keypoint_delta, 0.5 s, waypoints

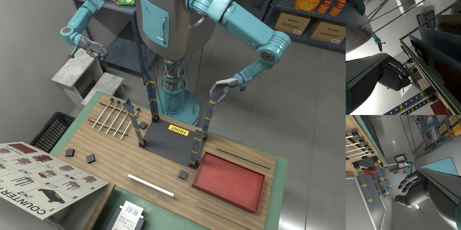R -349 690 721, 42 -27 -87, 88 38 30, 16, tips 16 31 124, 24 62 125, 7 62 125. L 211 868 597, -41 21 -89, 91 2 -41, 6, tips 16 -36 124, 23 -54 125, 6 -59 125. Base. Camera 1785, -1 86 51, 100 1 0

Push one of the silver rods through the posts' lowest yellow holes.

R500500500496498499504502501t500500500i500499500m500500500 L504499508495500503505500498t501486495i499506498m500509496 B500500500
